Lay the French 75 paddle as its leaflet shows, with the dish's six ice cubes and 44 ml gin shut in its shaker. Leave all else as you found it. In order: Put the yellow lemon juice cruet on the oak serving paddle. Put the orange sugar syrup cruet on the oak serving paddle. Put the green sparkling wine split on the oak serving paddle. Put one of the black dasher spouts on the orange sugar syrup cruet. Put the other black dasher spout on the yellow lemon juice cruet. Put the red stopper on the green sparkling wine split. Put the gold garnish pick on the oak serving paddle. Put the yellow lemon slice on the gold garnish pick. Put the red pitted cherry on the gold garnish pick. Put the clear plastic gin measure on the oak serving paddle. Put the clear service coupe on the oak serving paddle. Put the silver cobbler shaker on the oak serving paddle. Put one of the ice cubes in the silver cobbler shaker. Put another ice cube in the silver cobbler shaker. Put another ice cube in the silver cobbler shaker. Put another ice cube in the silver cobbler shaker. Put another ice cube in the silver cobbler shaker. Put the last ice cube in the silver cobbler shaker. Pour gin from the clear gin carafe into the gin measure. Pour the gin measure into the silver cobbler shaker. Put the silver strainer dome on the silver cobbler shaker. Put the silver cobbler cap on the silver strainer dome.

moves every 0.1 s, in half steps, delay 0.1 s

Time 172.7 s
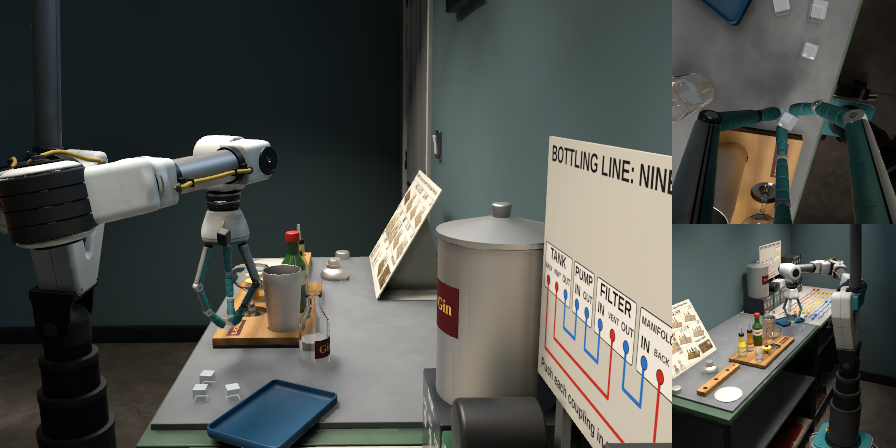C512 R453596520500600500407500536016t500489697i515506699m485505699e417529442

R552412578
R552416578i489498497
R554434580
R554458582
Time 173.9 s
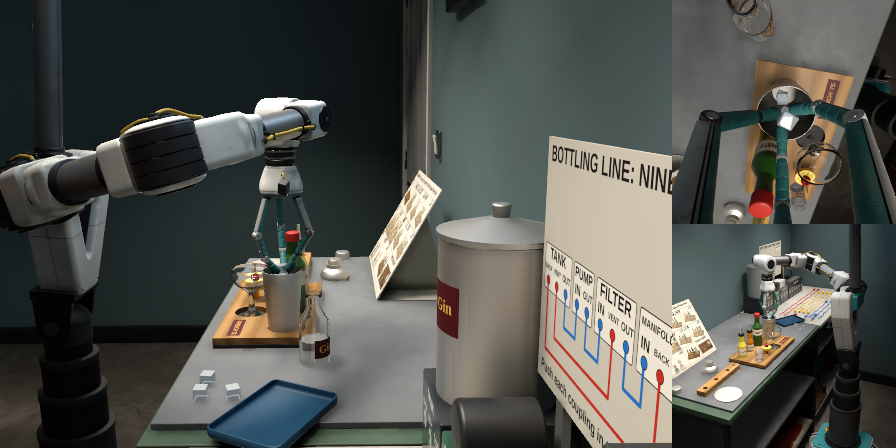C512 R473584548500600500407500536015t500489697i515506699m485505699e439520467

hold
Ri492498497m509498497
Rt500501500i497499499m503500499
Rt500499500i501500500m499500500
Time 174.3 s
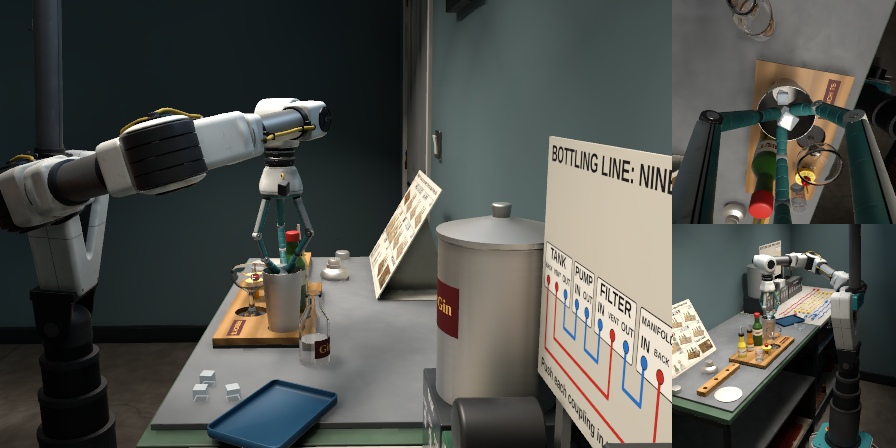C512 R473584548500600500407500536015t500489697i515506699m485505699e439520467

Rt500498500m499501500
Rt500497500i501501500m499501500
Rt500497500i502502500m498502500
Rt500497500i503502500m497502500
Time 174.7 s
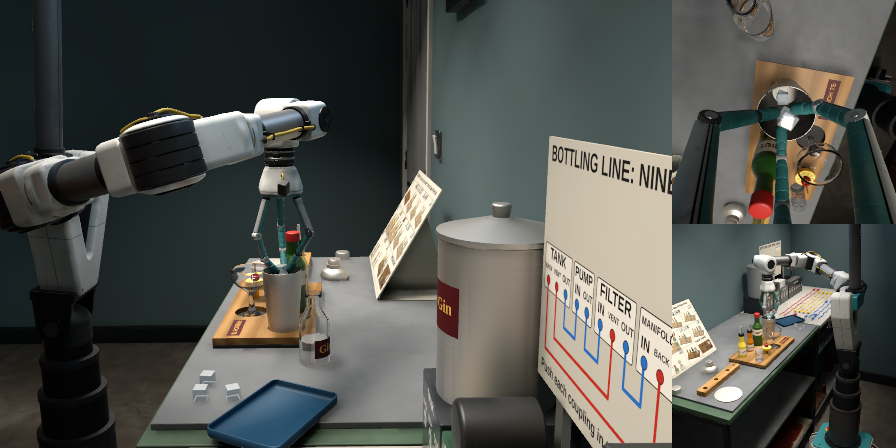C512 R473584548500600500407500536020t500487698i517507699m483506699e439520467

Rt500496500i502502500m498502500
Rt500495501m499503500
Rt500495501i500502500
R498494502t500497501m500502500
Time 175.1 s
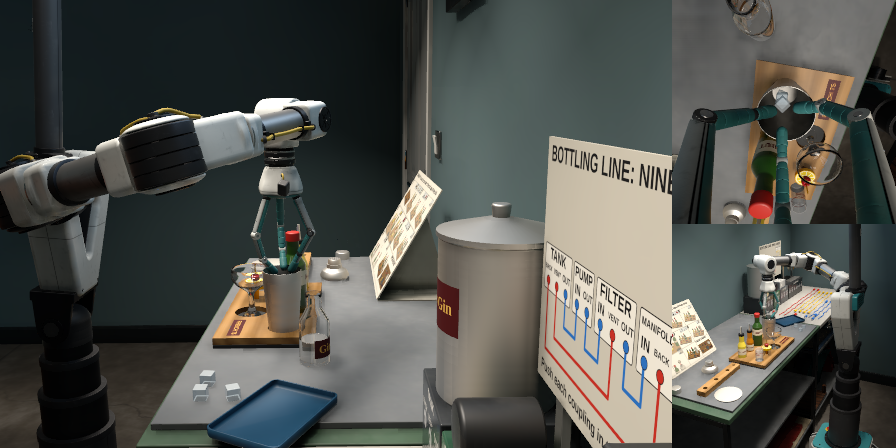C512 R473584548500600500407500536028t500481698i519509699m481509699e439520467

R498470502t500498501
R496444496t500496501i503502501m497502501
R482438476500504500500
R468452450500508500500t500497500m498502500
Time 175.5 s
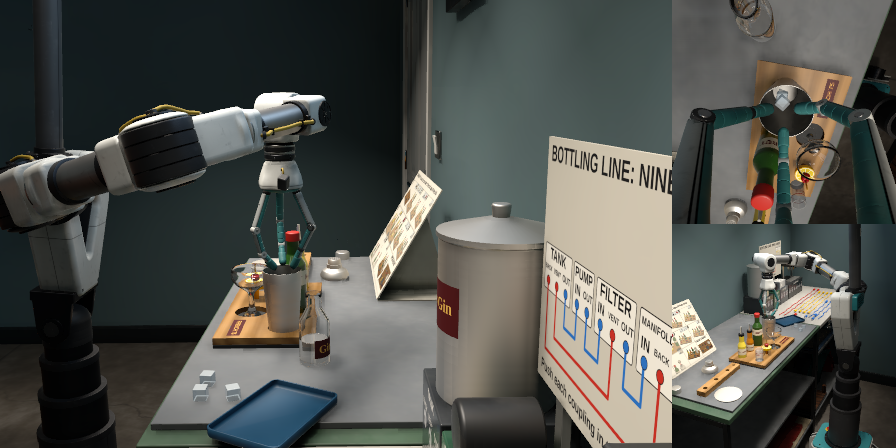C512 R473578547500600500407500536034t500477699i521511699m479511700e438518466

R454484422500512500500
R445516404500514500500
R441544396500516500500e415534403
R441562398498518502500
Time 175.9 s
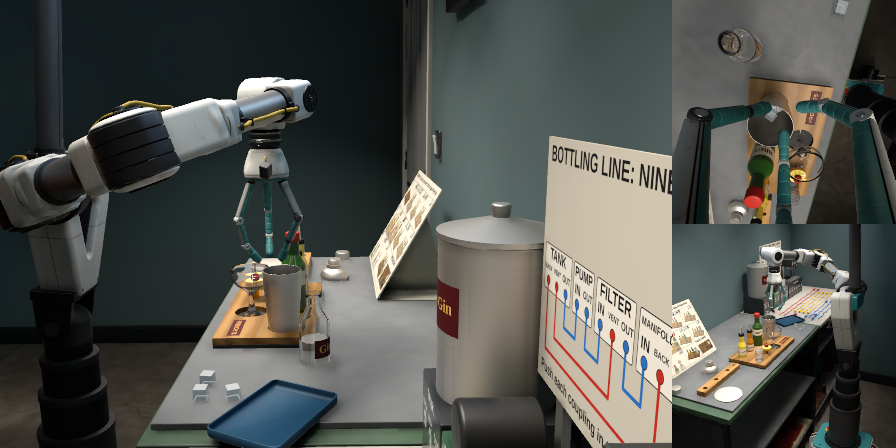C512 R465577533501600500410500543037t500475699i522512700m478512699e426520451

R443570402498518502500
R443572406498516502500
R443572406500516500500
R443570406500516500500
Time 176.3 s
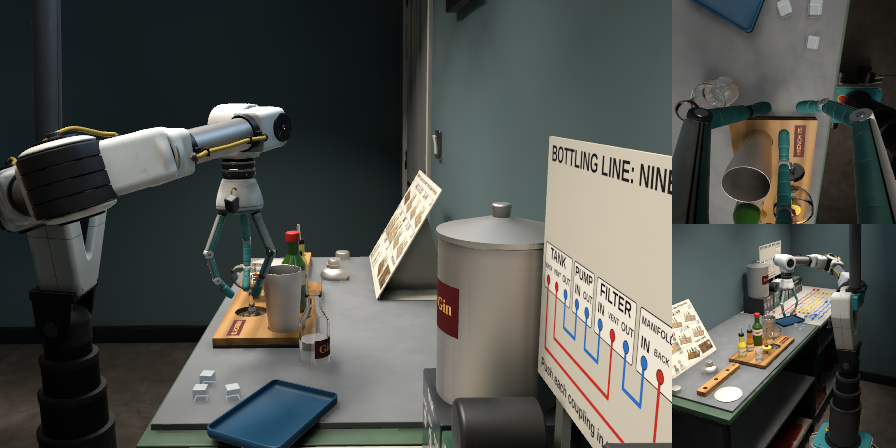C512 R455590515500600500415500553037t500475699i522512700m478512699e409529437

R447570408500516500500
R450570418498514500500
R464566442498510500500
R478560470498506500500
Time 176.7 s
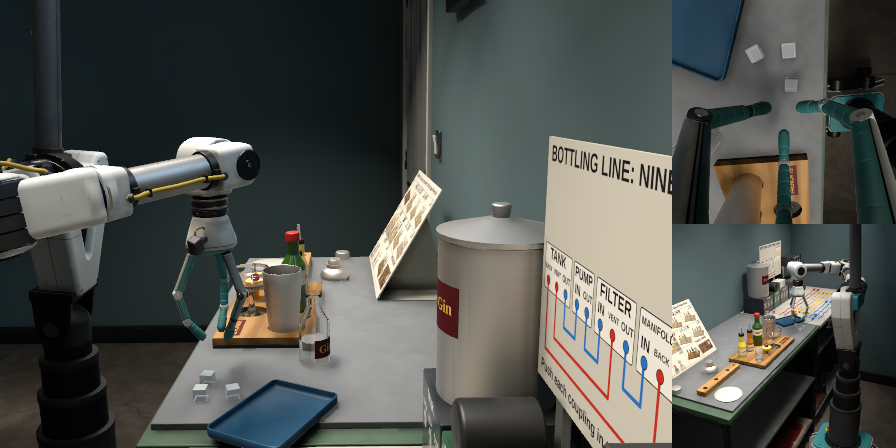C512 R446603498500600500420500560037t500475699i522512700m478512699e391537428

R492540490
hold
hold
hold
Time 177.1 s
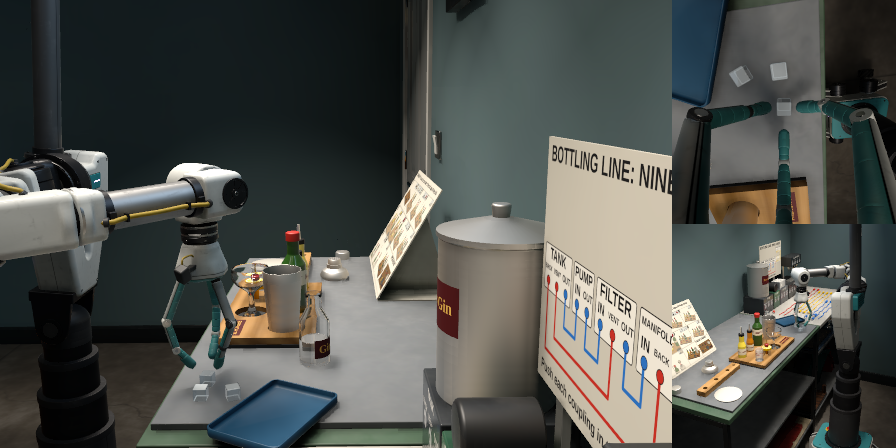C512 R444610496500600500421500562037t500475699i522512700m478512699e389539427

R498510500500492500500i499500500
R498524500500484500500t500504499i493497498m506497498
R498534500500486500500t500502500i499500500m501499500
R498534502500492500500t500503499i496498499m504498499
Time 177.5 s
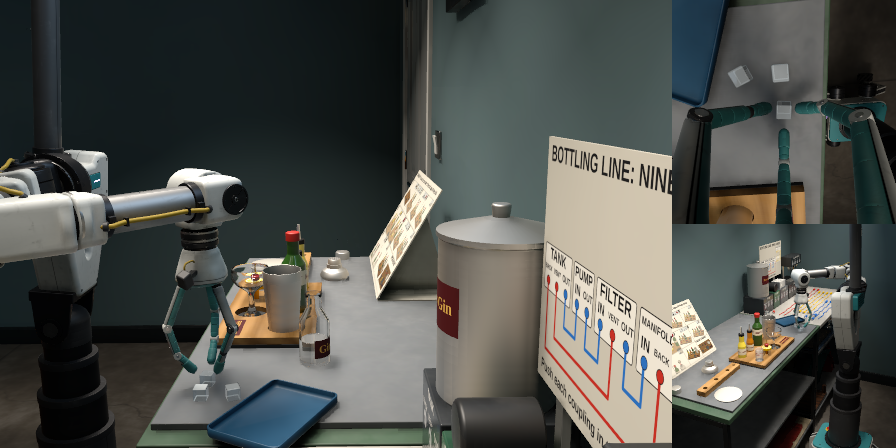C512 R444613495500600500417500556030t500478699i518510699m482511698e388540427

R498522502t500499501i503501501m498501501
hold
R498500502
Rt500503500i497499500m502499500
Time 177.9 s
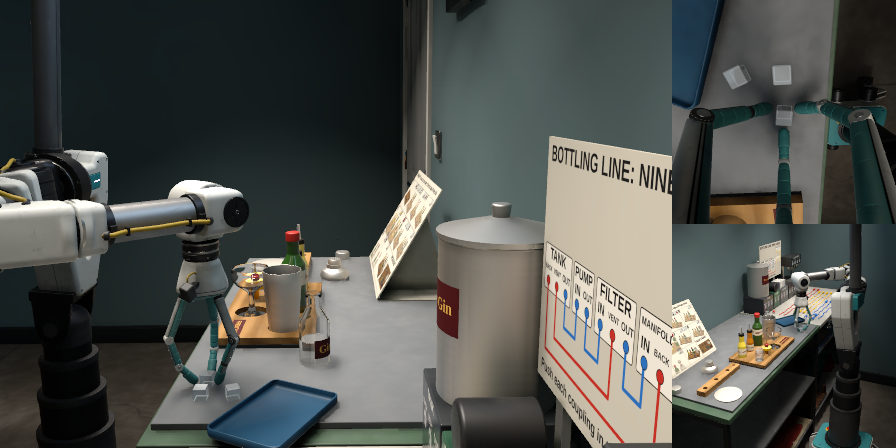C512 R444616495500600500417500555033t500477700i520511700m480511699e388540427

Rt500506500i495498500m504498500
Ri495498500
Rt500505500i496497500m504498500
Rt500501500i500499500m504498501
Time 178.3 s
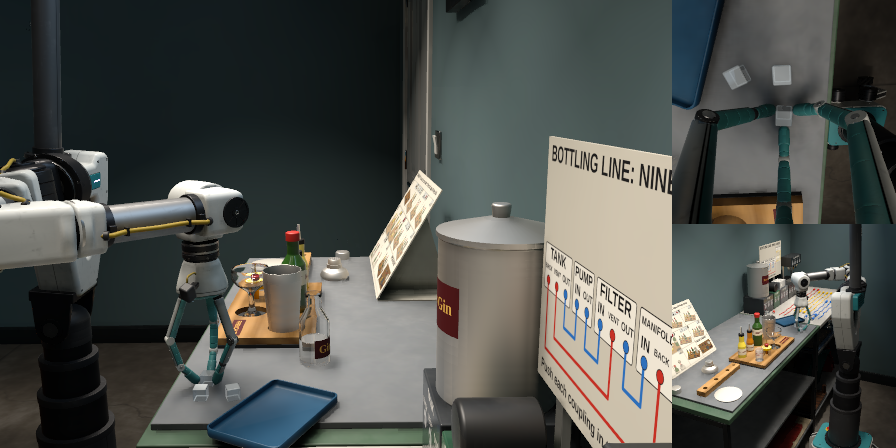C512 R444616495500600500417500555024t500482700i516510700m484509699e388540427

Rm504498500
Rt500505498i494496497m503498498
Rt500510497i488493496m507495496
R498494502t500508498i490494497m504497498
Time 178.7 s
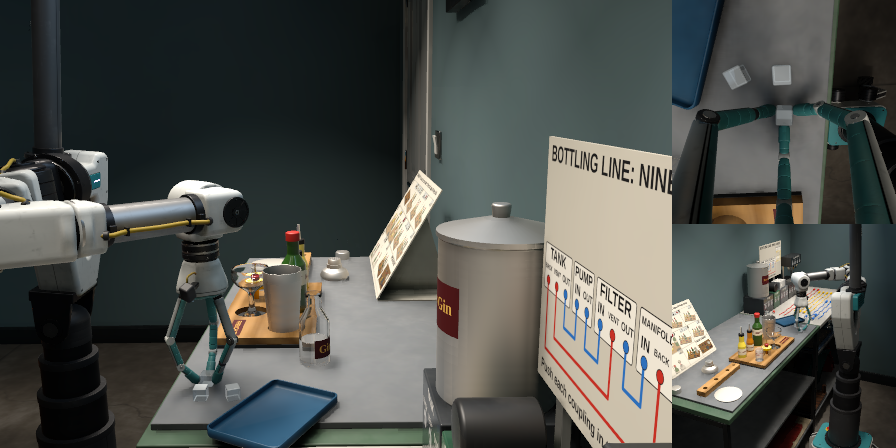C512 R444616495500600500417500555019t500483699i514510699m489507698e388540427

R500472504i493493497m503498499e494490498
R504446510i495491498m501500500e504482502
R514428532e528474508
R526426556
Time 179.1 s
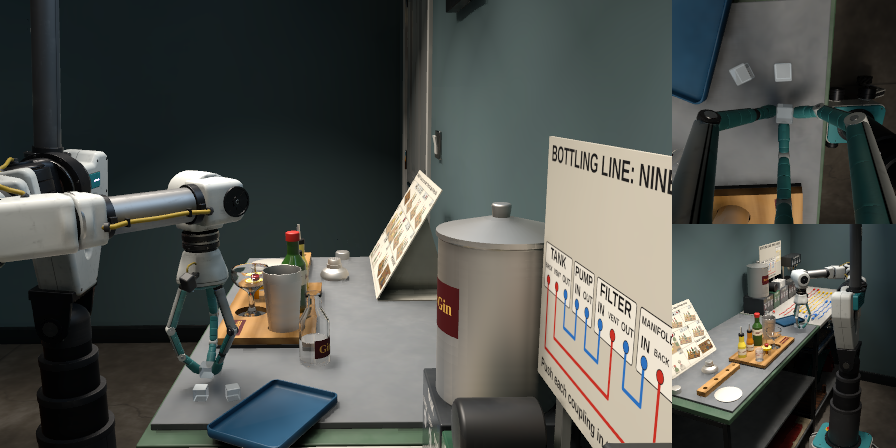C512 R445609497500600500417500555017t500484699i514511699m490506698e390538428

R538426576i494490497m502499499
R543426586
R545426590
R545426590t500507498m502499500e590456555
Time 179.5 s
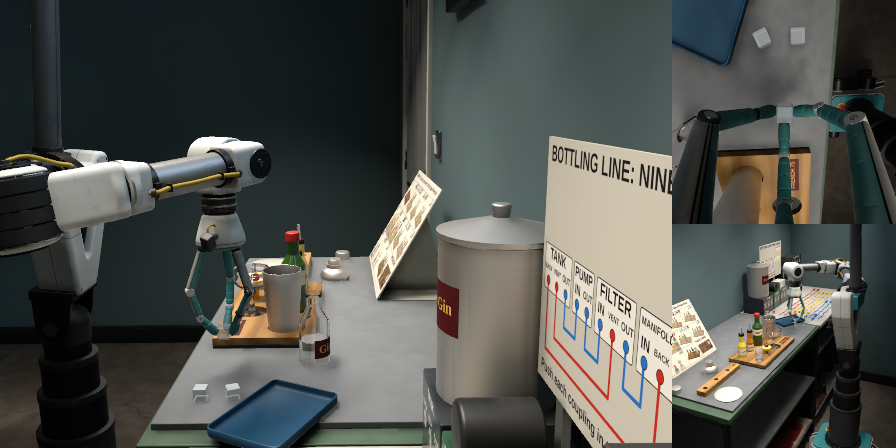C512 R453596511500600500417500555017t500484699i514510700m491506697e408531436

R543428590i493490496
R543428590
R545428592t500508497m502499499
R545432592i492489497
